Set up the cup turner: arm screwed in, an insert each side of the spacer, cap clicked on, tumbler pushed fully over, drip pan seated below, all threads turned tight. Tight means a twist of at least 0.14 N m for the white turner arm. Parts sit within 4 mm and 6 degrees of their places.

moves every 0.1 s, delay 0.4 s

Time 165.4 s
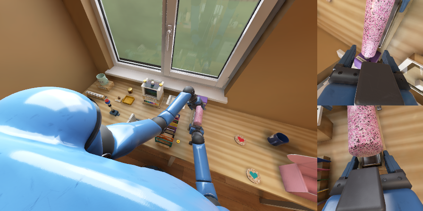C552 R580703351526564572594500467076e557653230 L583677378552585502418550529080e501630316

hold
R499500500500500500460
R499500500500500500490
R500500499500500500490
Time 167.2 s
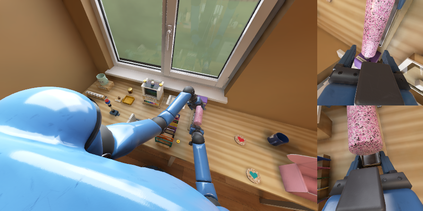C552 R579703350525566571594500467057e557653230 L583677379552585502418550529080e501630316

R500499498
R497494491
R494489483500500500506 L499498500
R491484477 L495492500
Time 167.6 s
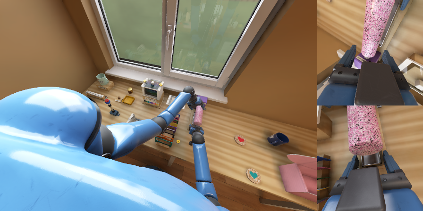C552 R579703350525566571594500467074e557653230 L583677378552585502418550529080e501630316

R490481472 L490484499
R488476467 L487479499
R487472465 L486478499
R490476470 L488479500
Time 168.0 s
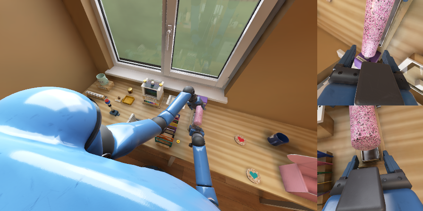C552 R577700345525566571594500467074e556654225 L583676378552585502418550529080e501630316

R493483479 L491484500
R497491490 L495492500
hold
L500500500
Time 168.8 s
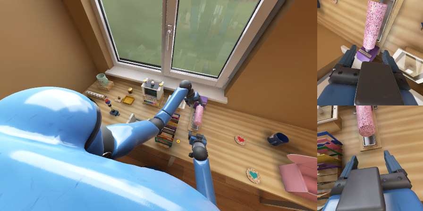C552 R571685327525566571594500467080e556653206 L575664378552585502418550529080e497633316

hold
hold
hold
hold
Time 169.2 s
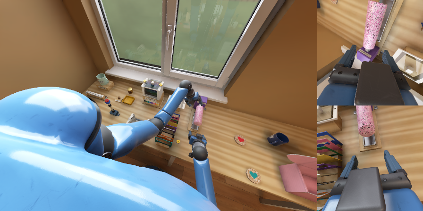C552 R571685327525566571594500467080e556653206 L575664378552585502418550529080e497633316

hold
hold
hold
hold
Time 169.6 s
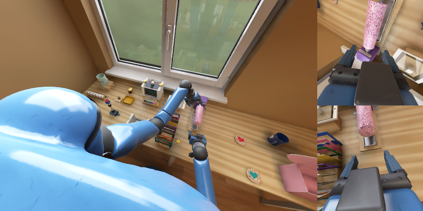C552 R571685327525566571594500467080e556653206 L575664378552585502418550529080e497633316

hold
hold
hold
hold
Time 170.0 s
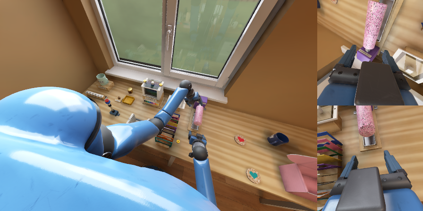C552 R571685327525566571594500467080e556653206 L575664378552585502418550529080e497633316

done
